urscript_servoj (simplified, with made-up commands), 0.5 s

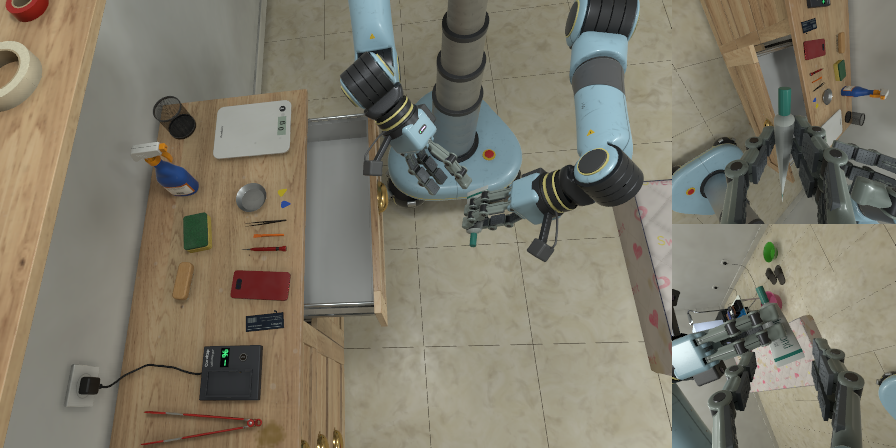R joints 43 -2 103 32 -108 -125, 593 -106 1130, 47 54 -70, -36 -60 -71, 57. L joints 72 -14 33 -141 94 2, 648 -69 1087, -4 -70 -72, -28 -68 68, 16. Torso joints 484. Camera 950 -179 1878, -36 -16 -92, 0 99 -17
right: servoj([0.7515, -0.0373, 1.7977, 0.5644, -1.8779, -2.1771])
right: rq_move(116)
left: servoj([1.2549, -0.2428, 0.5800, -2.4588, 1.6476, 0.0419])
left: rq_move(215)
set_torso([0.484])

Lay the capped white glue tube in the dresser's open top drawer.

right: servoj([0.6576, -0.0588, 1.8961, 0.5730, -1.7914, -2.5071])
left: servoj([1.2627, -0.2441, 0.5828, -2.4448, 1.6647, 0.2094])
left: rq_move(221)
